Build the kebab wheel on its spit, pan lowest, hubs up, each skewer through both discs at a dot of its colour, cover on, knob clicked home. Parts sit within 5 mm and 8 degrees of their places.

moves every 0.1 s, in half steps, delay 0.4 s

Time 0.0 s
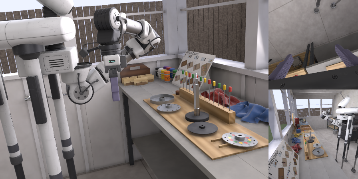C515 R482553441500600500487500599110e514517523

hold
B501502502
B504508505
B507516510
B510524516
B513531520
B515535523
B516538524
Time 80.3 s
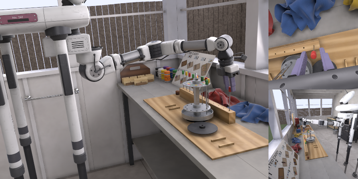C515 R611588543517598505529500404034e526537589

hold
hold
hold
R500498500
R500482500
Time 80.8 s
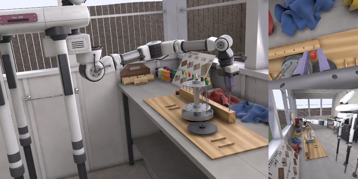C515 R611588543517598505529500404013e526537589

R500460500
R500430498
R500408500
R498394500
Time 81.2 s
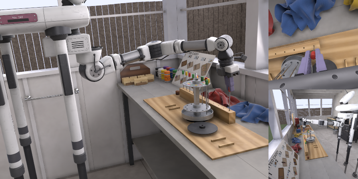C515 R611587543517598505529500404013e526536589

R495392503
R488392508
R483394515
R471398525
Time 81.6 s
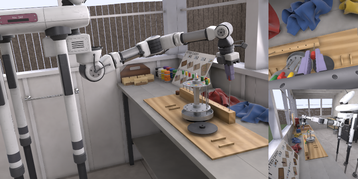C515 R611568543517598505529500404013e525527586

R459406535
R446420549e465466544
R434438557
R425458565
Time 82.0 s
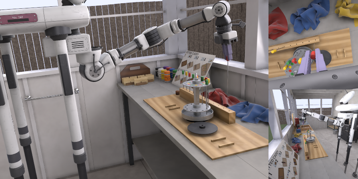C515 R608548545517598505529500404013e523519583

R420476568
R420490568
R425498563
R442502548
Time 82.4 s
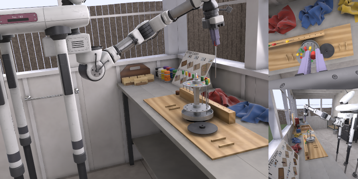C515 R595532556517598505529500404013e515511593

R463502532
R483502515
hold
R500502500
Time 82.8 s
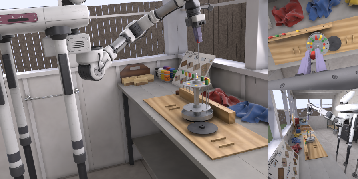C515 R578529570517598505529500404013e501509610

hold
R500502502
R492506511
R484514519
R482522521500500498500
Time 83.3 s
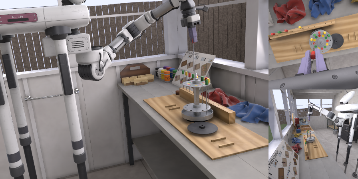C515 R575530573517598505529500404013e497510614

R486528518
R492534511
R497536504
R500540500
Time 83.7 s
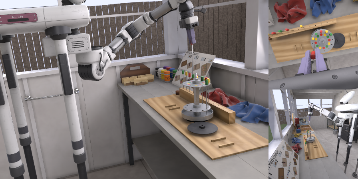C515 R573532575517598505529500404013e495511617

R500546500e502530513
R500560500
R500576500
R498586500
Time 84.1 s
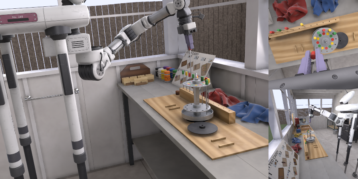C515 R571539577518598505529500404013e492514621

R498588500
R498588500
R500584500
R500570502
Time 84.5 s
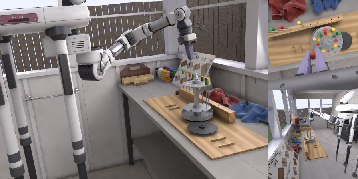C515 R571556577518598506529500404013e491524625

R498552502
R498536500
R500524500500500500510
R500512498500500500507
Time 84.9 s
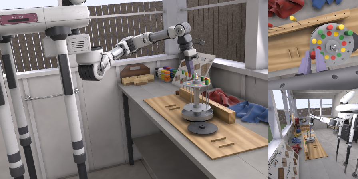C515 R571572577517598505529500404013e491531628

R500504500
hold
R500500500
hold
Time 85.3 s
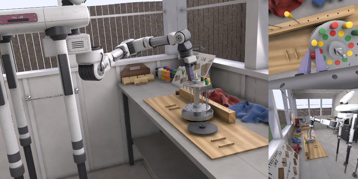C515 R571580577518598505529500404013e490535629

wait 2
R500482500
R501464504500500500514
R510456524
R521458551
R533478575500500502500e493502505
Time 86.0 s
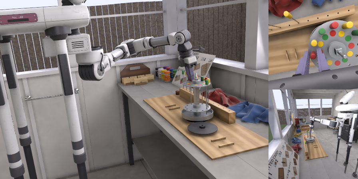C515 R571580577518598505529500404020e490535629

R540498591e497514506
R543512596
R541516595
R538518591
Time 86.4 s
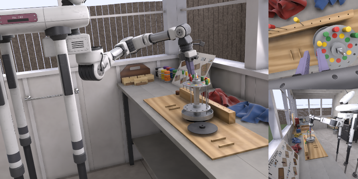C515 R574571585517598505529500404028e489532629

R535518584
R529512564
R519508542
R509504518
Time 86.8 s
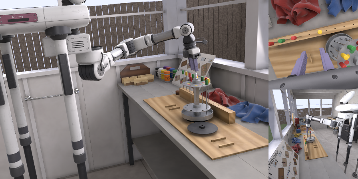C515 R582573603516599505529500404034e489534630

R503500505
hold
R500500500
R500504500
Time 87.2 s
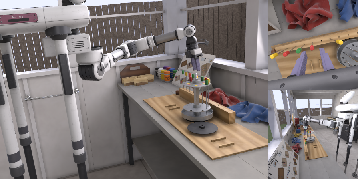C515 R587576617516599505529500404034e491536629

R500516500
R502530502
R502542502
R500546502
